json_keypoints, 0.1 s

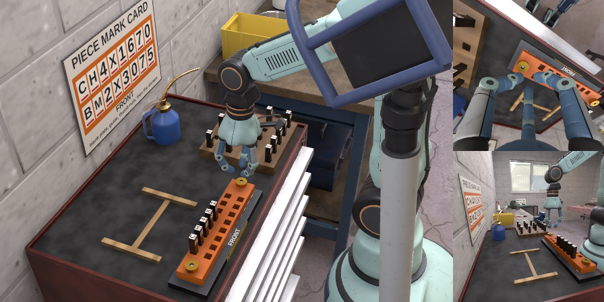R 309 -20 116, 0 4 -100, -2 100 4, 21, tips 0 -18 146, 16 9 147, -16 9 147. Base. Camera -55 838 933, 32 -70 -64, -92 -40 -2
{"arm": {"points": [308.3, -25.5, 235.4, 309.0, -40.7, 114.7, 308.3, -0.1, 116.4], "thumb": [0.0, -18.1, 146.4], "index": [16.1, 9.2, 146.9], "middle": [-16.0, 8.9, 147.0]}, "base": [0.0, 0.0, 0.000]}

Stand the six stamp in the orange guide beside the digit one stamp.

{"arm": {"points": [301.3, -76.6, 235.1, 301.4, -95.2, 114.9, 301.0, -54.8, 115.4], "thumb": [0.0, -18.4, 147.0], "index": [16.0, 9.2, 146.9], "middle": [-16.1, 8.6, 146.9]}}
